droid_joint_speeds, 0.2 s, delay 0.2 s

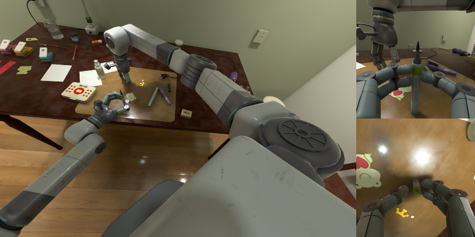R joints 83 26 -65 44 -115 84 -161, 760 -253 34, 9 -1 -100, 99 -8 9, 25, tips 0 -22 146, 12 20 146, -12 20 147. L joints 54 22 -78 94 47 6 87, 608 -173 88, 37 -93 1, -93 -37 -1, 10, tips 0 15 129, 12 -12 130, -12 -12 130. Torso joints 180. Camera 169 -52 582, 34 -43 -84, -63 -76 14

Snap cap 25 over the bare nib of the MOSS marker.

[0.00, 0.00, 0.00, 0.00, 0.00, 0.00, 0.00, 0.88, 0.000, 0.022, 0.000, 0.000, -0.016, 0.000, 0.000, -0.019, 0.000, 0.00, 0.00, 0.00, 0.00, 0.00, 0.00, 0.00, 1.00, 0.000, 0.000, 0.000, 0.000, 0.000, 0.000, 0.000, 0.000, 0.000, 0.000]
